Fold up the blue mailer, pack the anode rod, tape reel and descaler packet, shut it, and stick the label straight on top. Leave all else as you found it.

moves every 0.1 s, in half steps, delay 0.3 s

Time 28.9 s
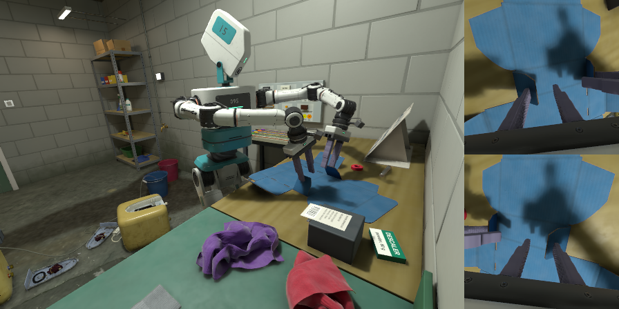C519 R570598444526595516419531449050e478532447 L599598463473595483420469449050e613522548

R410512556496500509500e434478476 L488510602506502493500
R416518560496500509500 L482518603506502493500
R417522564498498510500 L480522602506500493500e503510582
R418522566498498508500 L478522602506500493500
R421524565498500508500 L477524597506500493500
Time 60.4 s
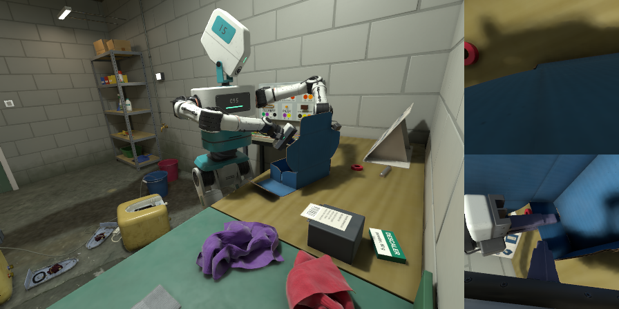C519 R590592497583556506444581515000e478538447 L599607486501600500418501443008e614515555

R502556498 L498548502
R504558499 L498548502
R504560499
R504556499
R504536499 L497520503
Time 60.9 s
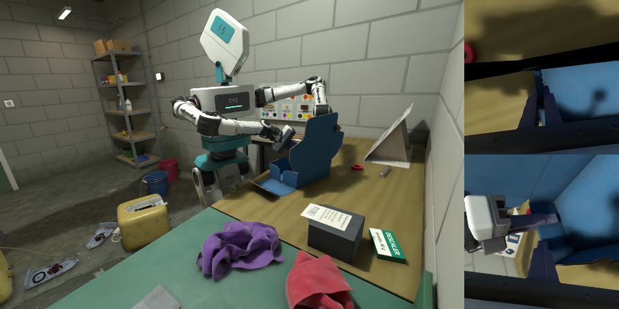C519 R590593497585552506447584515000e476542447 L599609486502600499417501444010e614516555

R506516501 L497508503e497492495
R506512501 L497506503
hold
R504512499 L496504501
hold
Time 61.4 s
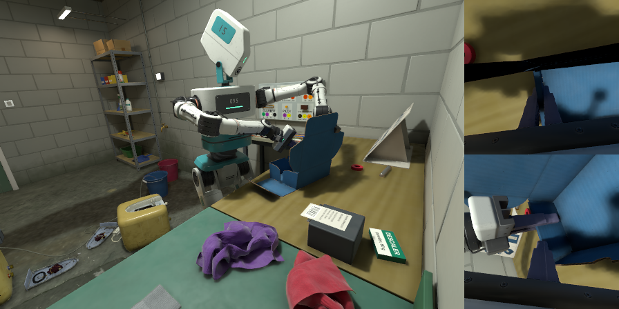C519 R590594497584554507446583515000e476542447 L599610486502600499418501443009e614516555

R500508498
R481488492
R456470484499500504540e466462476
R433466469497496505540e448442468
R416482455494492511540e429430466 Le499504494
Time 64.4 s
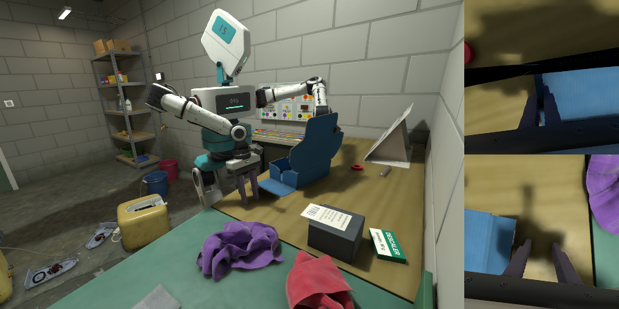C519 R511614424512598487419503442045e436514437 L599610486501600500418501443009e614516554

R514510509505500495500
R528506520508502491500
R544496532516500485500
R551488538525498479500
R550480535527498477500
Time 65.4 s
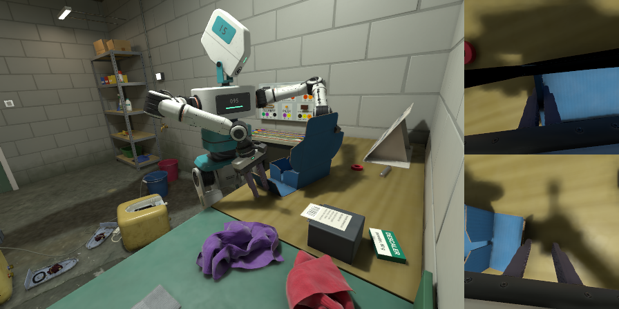C519 R524609433530595509422530445045e434519436 L599610486502600500418501443009e614516555

R538480524517500477500
R536482524517500477500
R534484522515500479500e492524498
R531488519512502482500e494520501
R529492518510502484500e500522500
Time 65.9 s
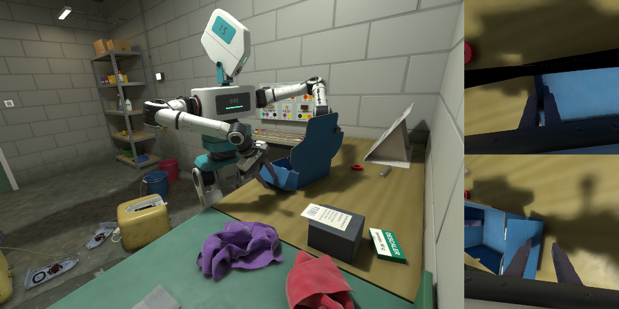C519 R534603440547585526431553451045e430527435 L599610486501600500418501442009e614516555

R528496520509500486500
R530498521508500490500
R530502521506500493500
R530504521503500495500
R528508520503500497500
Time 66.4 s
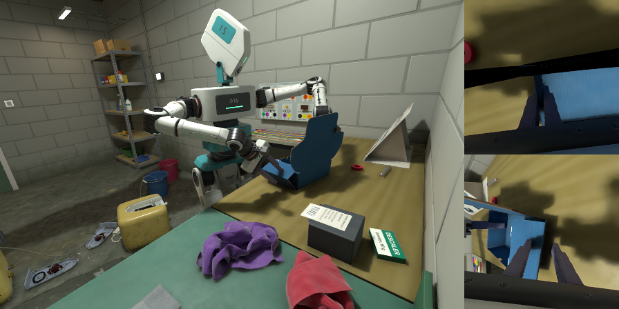C519 R542599446561571535442571459045e429533435 L599610486502600500418501442009e614516555

R529508518503500497500
R527506518503500497503
R523506515
R518506512
R510508508494500511500
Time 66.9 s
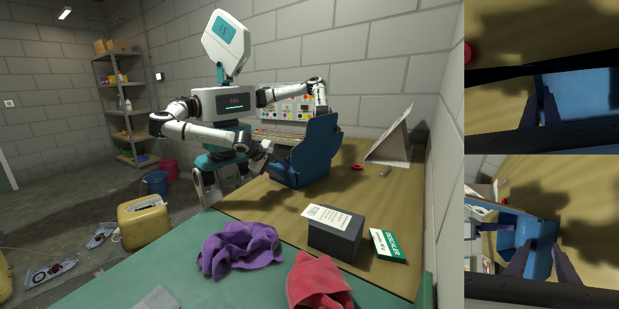C519 R551599451566565538447576462046e433537435 L599610486502600500418501442009e614516555

R505512503488500520500e539452498
R502514502485500523500e545444501 Le498500491
R500514500483500523500
R500514500485500523500
R500514500485500521500
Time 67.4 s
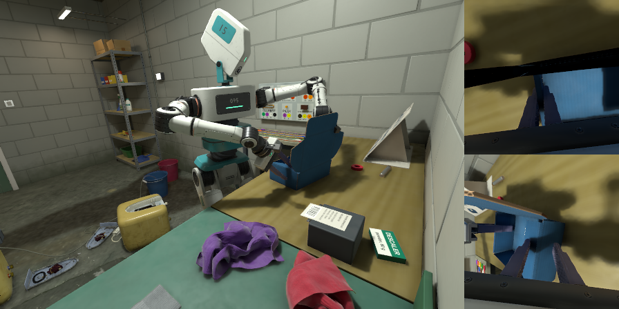C519 R554600454560572535441569458049e440533435 L599610486502600500418501442009e614516554

R500516498486500519500
R498516498488500518500
R500516498491500514500
R500516500491500512489
R500516500491500512500
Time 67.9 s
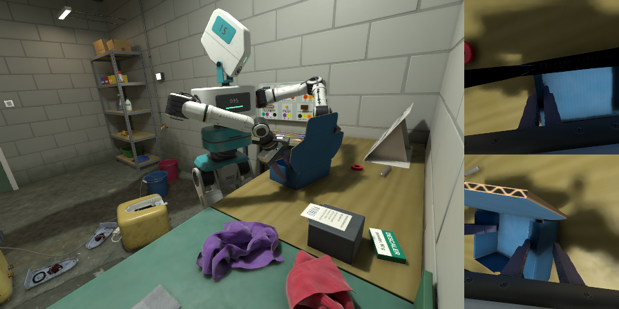C519 R554603454545586524429551450049e452522437 L599610486502600500418501442009e614516554

R498514498491500514500
R498512498489500514500
R498510498488500516500
R497512497488500516486
R497512497488500516500
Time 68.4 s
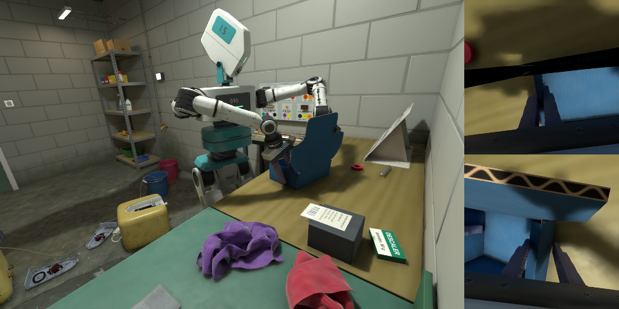C519 R554606454534593516424537447044e460518440 L599610486501600500418501442009e614516554

R497514497490500516500
R495516497490500518490
R493516494490500518486
R495514497492500519500e542496525
R495516495493500521500
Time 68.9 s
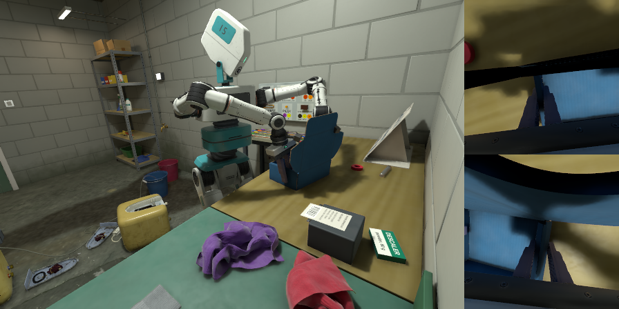C519 R553608453519598506420519444022e470514444 L599610486502600500418501443009e614516554

R493516494495500522493
R493514496497500514500 L502504502
hold
hold
hold
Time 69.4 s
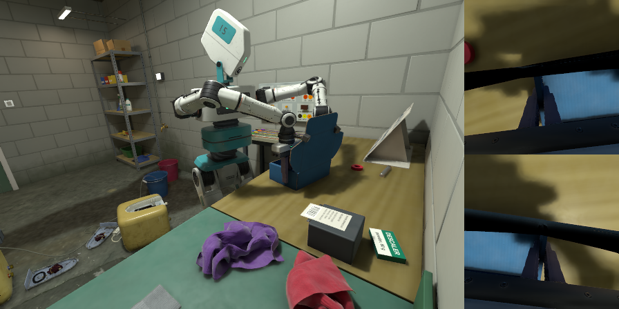C519 R552609452501600499418500443009e481514451 L599610486501600500418501443009e614516554

L502504502502500500513
hold
hold
hold
L500496498
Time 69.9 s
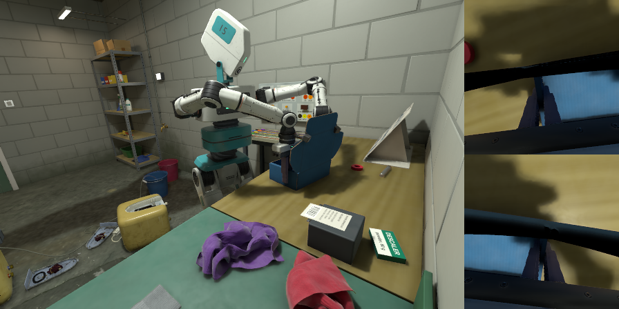C519 R552609452501600499418500443009e482514452 L599610486501600499418501443009e614516554

L500468498
L500434498e496470509
L500418500e494462511
L498418500500500500478
L486436499497496505500
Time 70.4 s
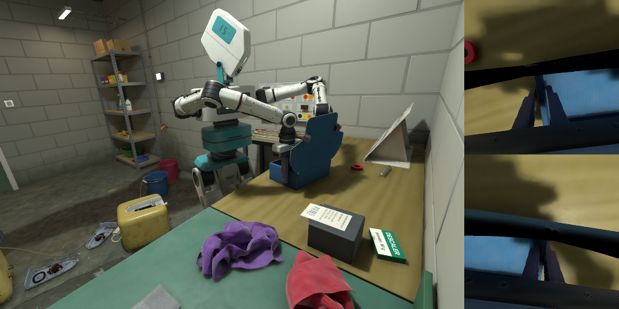C519 R552609452500600499418500443009e482514452 L599606486501600500418501443022e614515555

L470458498492490510500
L458476497484484517500
L449488497481482521500
L443494498481480522500
L441494498479480522500
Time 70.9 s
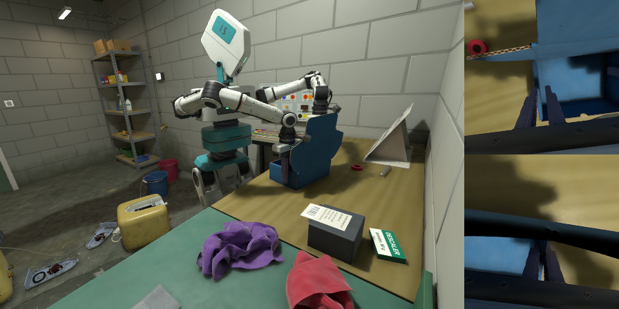C519 R552609452500600499418500443009e482514452 L594588486496600495421494439006e613508560

L443494498479480522500e506514550
L446494496479482522500
L444494494481482522500
L444496494481480522500
L447498491479480522500
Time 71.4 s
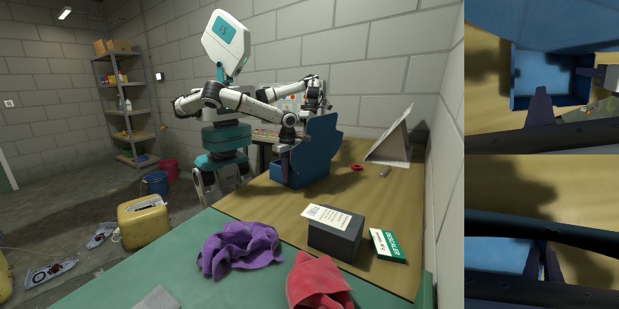C519 R552609452500600499418500443009e482514452 L579586486479594473438466429000e616513573

L450500485479480522500
L452502477479480520500
L453504473479482520500
L456506468481482522500
L459508464481480522500
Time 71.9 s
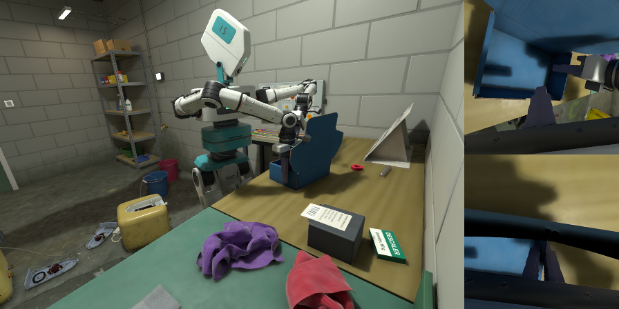C519 R552610452500600499418500443009e482514452 L564585483469581450462441429000e616519583

L457510464479482520500
L457508462482484519500
L458510456487488514500e505538450
Re500502500 L461514453492492509500e501534437
R498510500 L472522461
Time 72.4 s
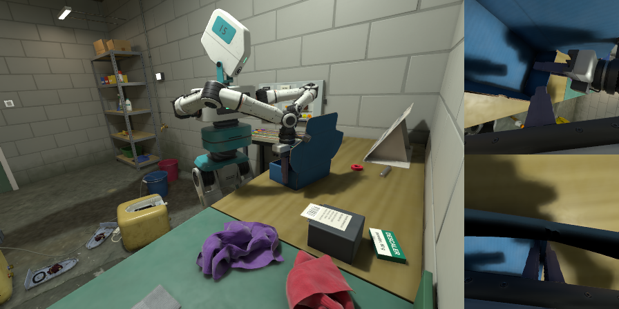C519 R552610452500600499418500443009e482514452 L551587474465563431487424437000e617525580

R498512500 L485528474
R498518500 L494528489
R498526500502500502495 L501524496
R498534502502500502495 L502532498
R500536502500500500495 L502540498
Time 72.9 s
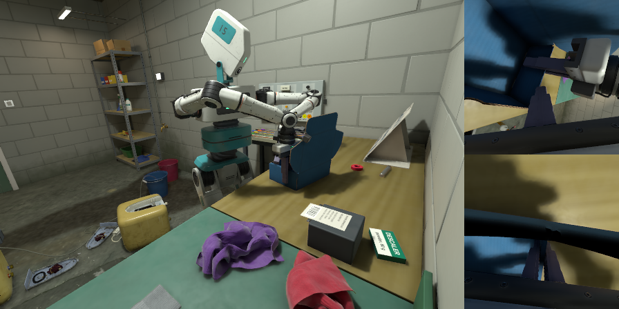C519 R552610452500600499418499443009e482514452 L543592464465557426494420441000e617534567

R500538502 L504544499
R500540502502500502500 L504550499
R500542502 L504552501
L506548501
R499522504 L504530499
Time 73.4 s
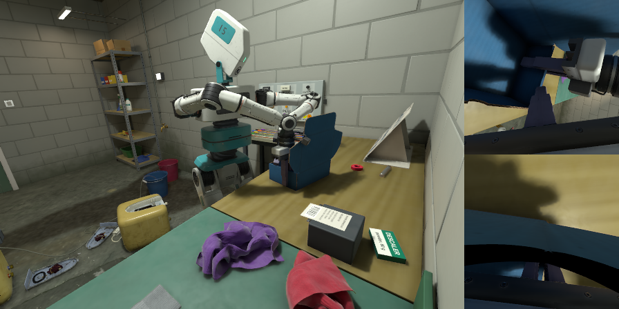C519 R552612452501600498418500443010e482516452 L543593464464554424494417444000e617538568

R497506503 L502510498
R497504503 L502506498e501478484
L502506498e499484485
hold
hold
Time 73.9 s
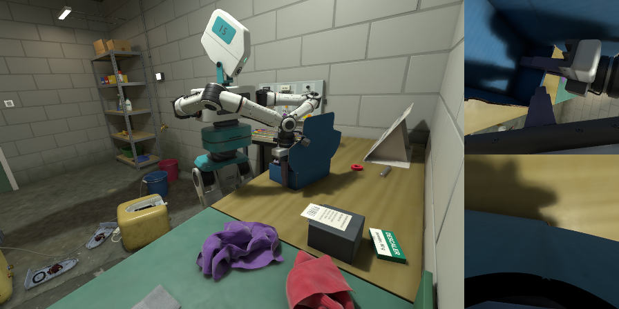C519 R552614452501600498418500443009e482516451 L543593464464556425495419442000e617537568

R499502504501500504513 L515484514
R499496504 L532462531502498498540
R499460504 L545464547504494499540
R502418502502500500500 L552478552511488498540
R502400500 L552488544519482498540
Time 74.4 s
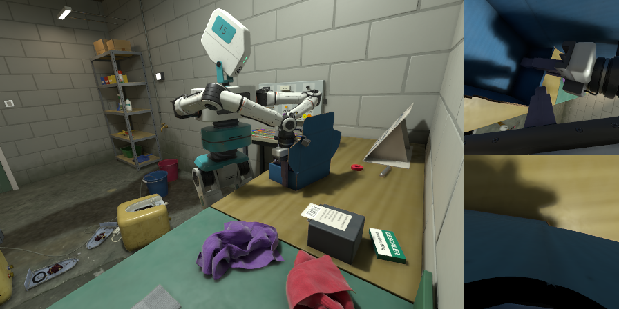C519 R552614452501600498418499443009e482516452 L545590466465558426494420440000e618534568

R494406501 L550496533525478497534e495470523
R470432498497496497500 L551498529528476496500
R444460494493494494500e434448482 L551498529528474496500
R426480490492492490500e415450478 L549498529528474496500
R423492488492490490500 L548498525526476495500
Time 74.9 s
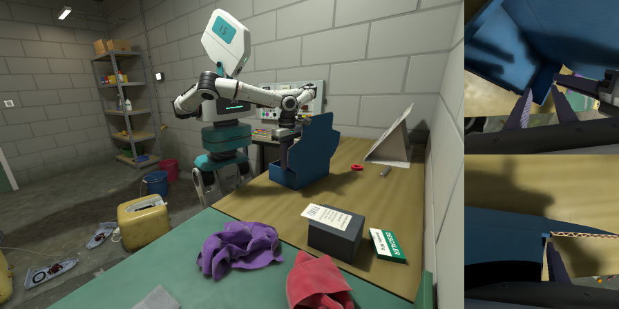C519 R551592452501600498418500442022e479506452 L559585478477569431503430429042e617525584

R450498493495492495500e441494479 L530498515515486495500
Re478520481
R498502498500500500540e492530482 L505502503502498500500
R484502478497496497540e469518483 L520500510511490498500
R465500454491492492540 L539498521521480496500
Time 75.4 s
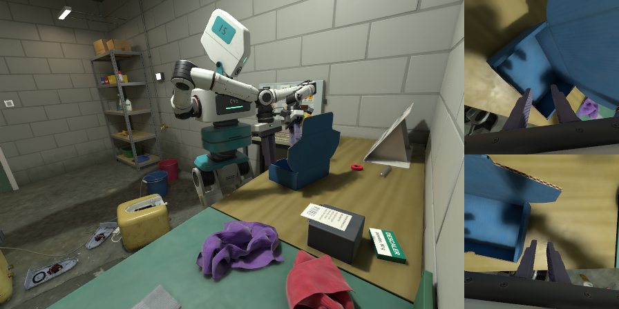C519 R535587450509599492423502436022e459496447 L570584484492582444515445418042e616520585

R470500428490490488540 L547496527526476495500
R486500413488488487540 L551496529528474496500
R496502405488488489540 L553498528528474496500
R499502402488488487540 L553498528526474495500
R497502399488488487536e465520490 L551496529526474495500
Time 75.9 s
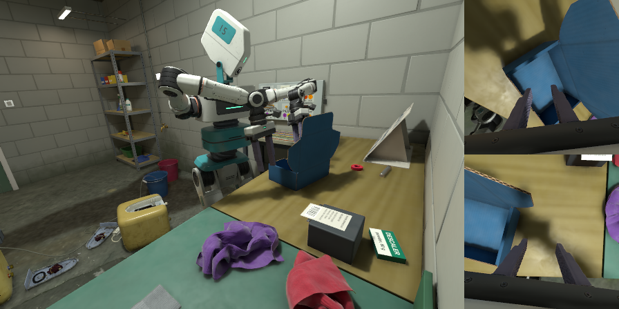C519 R529587438516598487427503431062e448501442 L579584489501590457527458413042e616518583

R497502399488488487500e473520492 L549496529528474496500
R499500400488490487500 L551498527528474496500e497476475
R499502402488490487500 L551498527528474496500
R499500402486488487500 L551496529526474495500
R498502403488488487500 L549498529526476495500
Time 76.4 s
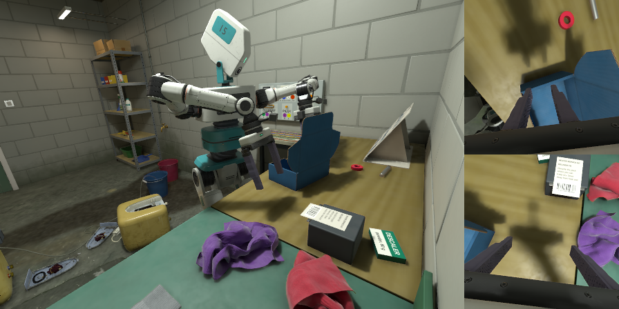C519 R529588413528594480436503424127e438507439 L592583496511597480546477414042e616514578

R499500428491492492500 L537498520519482496500
R499500455493496494500 L522498513513488497500
R500500469493496494500 L516498510509492498500
R500500471 L514500509509494498500
R502500472497498497500 L516500510509492498500
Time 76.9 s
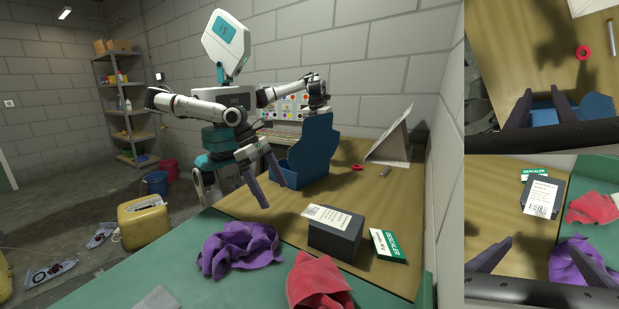C519 R528588387541588474444502417127e434515436 L605582504516598508565495424042e615510571

R507502477495496495500e495540495 L517500508507492497500
R500500480e489562494 L513500507506494499500
R493500484e490546498
R497500493498502500500e494514501
hold
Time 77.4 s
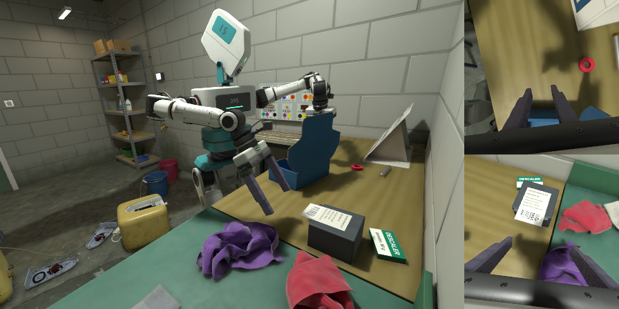C519 R529588380545585472447501415127e434521435 L609582506517597516570500429042e615509568

hold
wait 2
L500498502
hold
L500498502
hold
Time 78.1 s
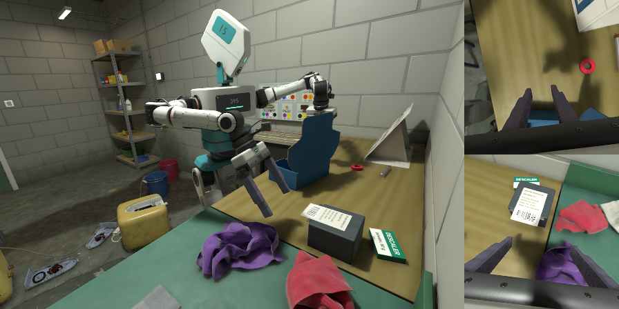C519 R528588378545584471446500416127e433527435 L610582506517597517570500429042e615509568

hold
hold
B506500505
B519500517
B534501530
R507506497 B546502540
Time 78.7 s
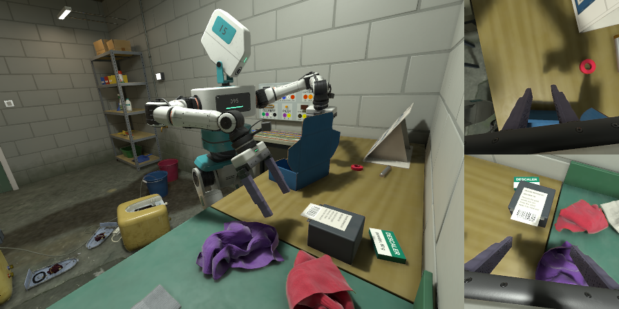C519 R528588378545584471446500416127e433527435 L610581507517597517570500429042e615509568

B552502544
B550502544
L500500502 B542501537
B529501526
R496496501 L498498502 B513501512
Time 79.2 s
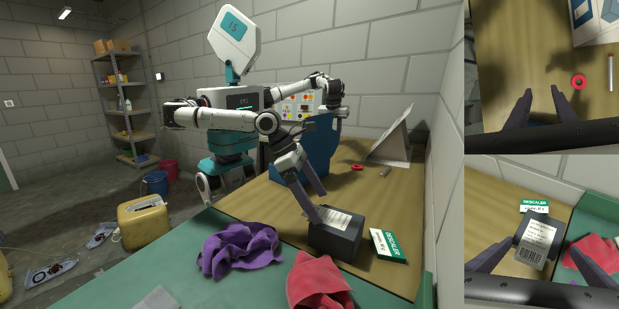C519 R555588370548584476455500411127e458527414 L623581506515597519577500436042e623509568

R494496501
hold
L498498500
hold
hold
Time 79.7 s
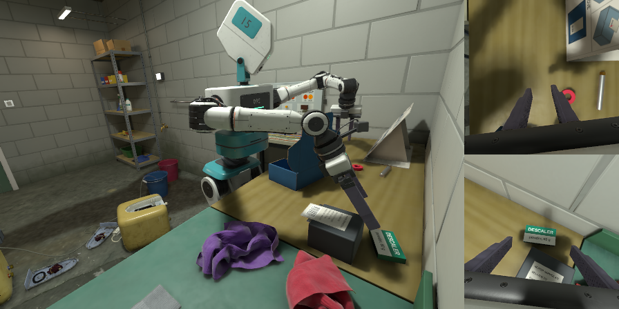C519 R583589364550585481464500407127e477527401 L637582507513597520583501445042e629509568

L500500500
hold
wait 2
L527510471498504502500
L555518442498508502500
L565522434498510502500
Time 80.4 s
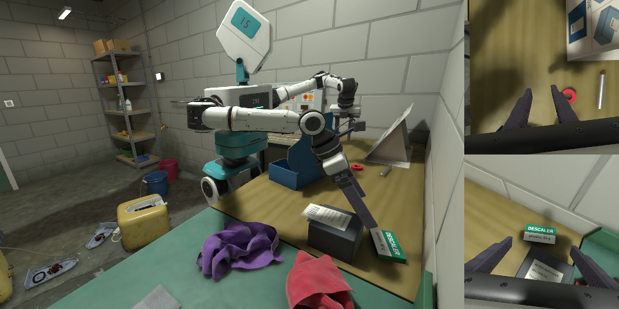C519 R582588365550584481464500407127e477527401 L636581507513597520583500444042e629509568

L565522434498512502500
L565522434496512501500e499510436
L566522432496510501500e494508431
L564522432496510501500
L563522434496512501500
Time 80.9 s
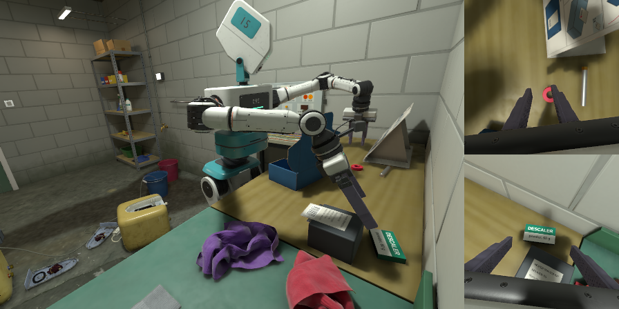C519 R582588365550584481464500407127e477527401 L649586494512598518579501439042e630512555

L563520436496512499500
L560518439496510499500
L539514459496506499500
L516506483
hold
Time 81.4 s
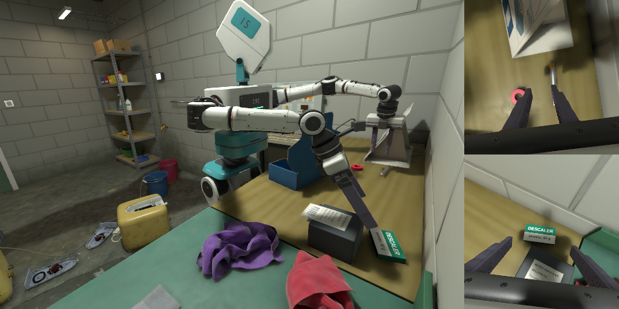C519 R582588365550584480464500407127e477527401 L666592476512598514572501431042e627518534

hold
L499534504500504500490
L498568508500508500484
L501574506500508500500e504526509
L501560504
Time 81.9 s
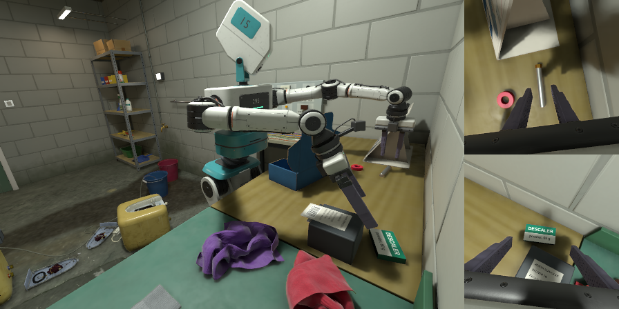C519 R582588365550584481464500407127e477527401 L671594470512599512571500429042e624521526

L503550505500502500500
L505540505
L503522503
hold
hold
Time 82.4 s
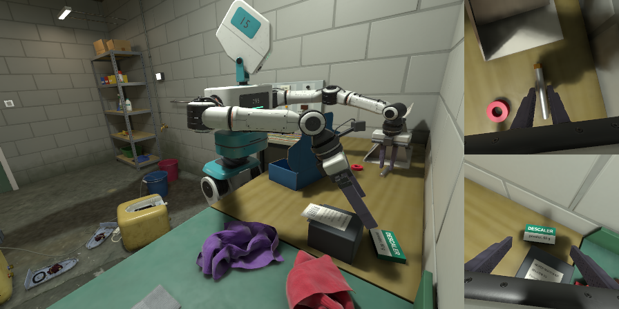C519 R582588365550584481464500407127e477527401 L672611472513599512567500426026e625528527

L500500500500500500474
hold
hold
hold
hold
hold
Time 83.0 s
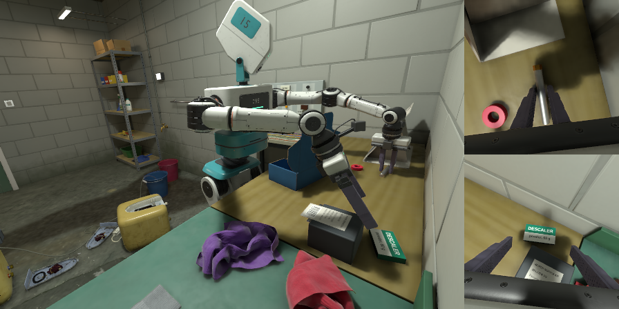C519 R582588365550584481464500407127e477527401 L672614472513599512567500426026e625530527

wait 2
L493454494
L486410489
L482398490500502500500
L478410497500506500500e501448515
L470428506500512500500e504448528
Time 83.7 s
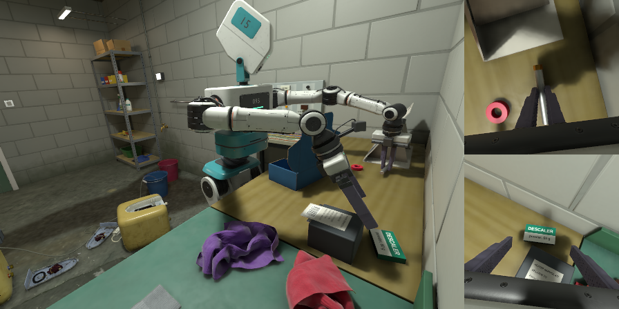C519 R582588365550584481464500407127e477527401 L671607471513599511567500426016e626528528

L458446515500518500500
L447468526500524500500
L440484532502530502500
L435494537502536502500
L430500540502538502500
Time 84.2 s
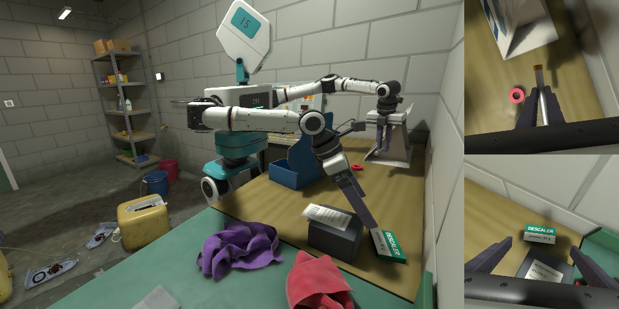C519 R582588365550584481464500407127e477527401 L664587472515598510560499420016e627514535

L430502542502536502500e505492562
L430500540502536502500e502492558
L430500540500538502500e500498555
L430502540502538502500
L432502541502538502500
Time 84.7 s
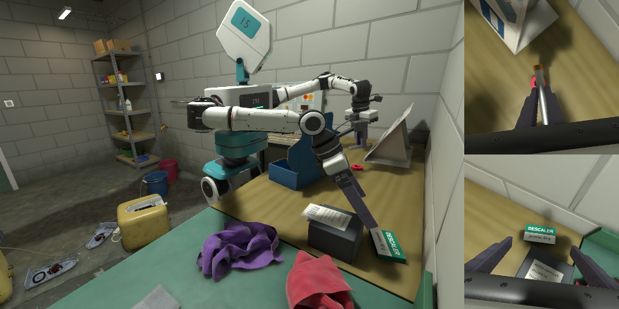C519 R582588365550584481464500407127e477527401 L646585483517598505530500405016e630511554

L432500541502538500500
L430500540502536500500
L430502540502536502500
L432502532500538502500e494500529
L434502521500538502500
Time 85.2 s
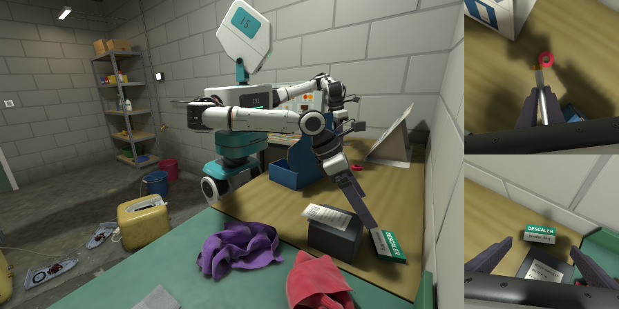C519 R582588365550584481464500407127e477527401 L624585495518598498490500400016e629512568

L437502507502536500500
L438504493502536500500
L440504475502538502500
L442506463500538502500
L447506450500536502500
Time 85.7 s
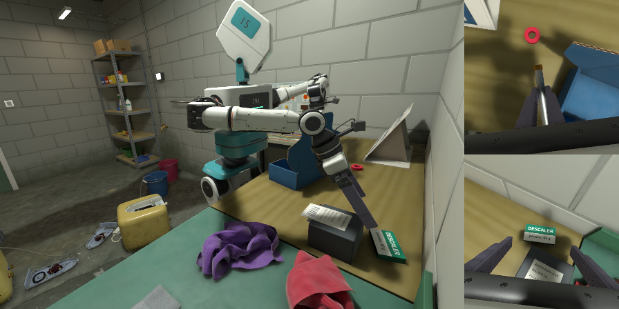C519 R582588365550584481464500407127e477527401 L606586501516598492456500410016e628512574

L449506442500536500500e496482421
L448508438500538500500e494486421
L451506442498536500500e492492431
L471504465498520502500e492496459
L492502490500506502500
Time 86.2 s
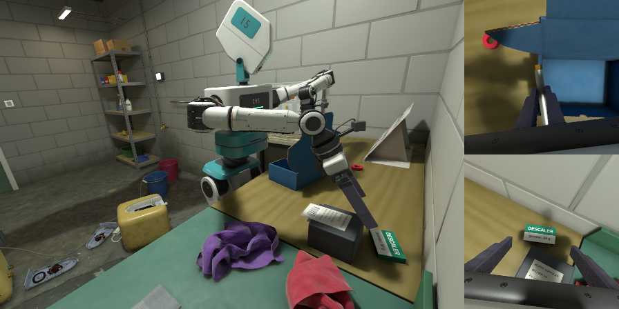C519 R582588365550584481464500407127e477527401 L591588488512599488427501432016e629508556

hold
hold
L500498500
hold
L500516498
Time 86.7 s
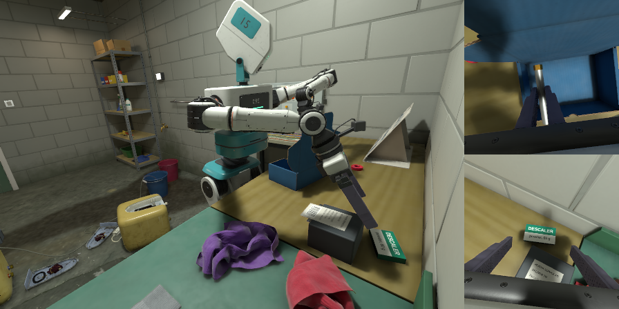C519 R582588365550584481464500407127e477527401 L585588482510599486419500442016e628507547

L502550498
L503572497
L501574496
L500566498
L502554498
L500542498e502518490
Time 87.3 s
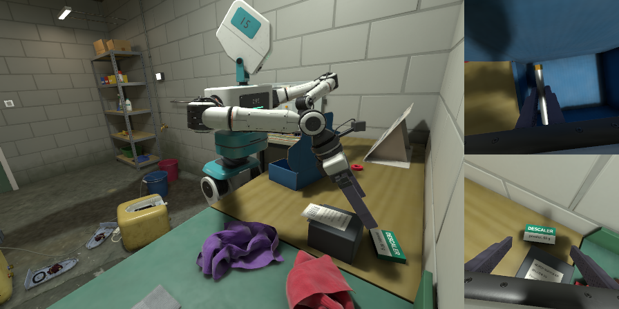C519 R582588365550584481464500407127e477527401 L586600481510599487419500442016e628512544

L500530500e500510492
L500518500498500500510
hold
hold
hold
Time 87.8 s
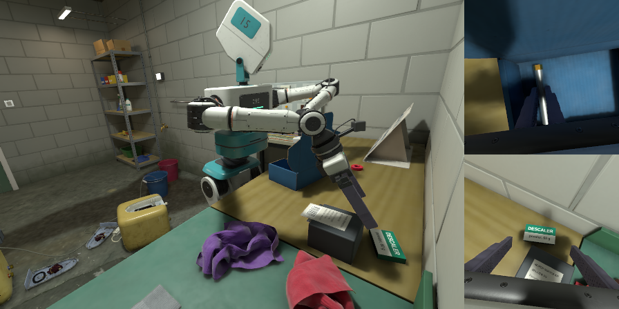C519 R582588365550584481464500407127e477527401 L586612481510599486419500442016e629519540

hold
hold
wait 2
L495456505
L491414512
L488400516
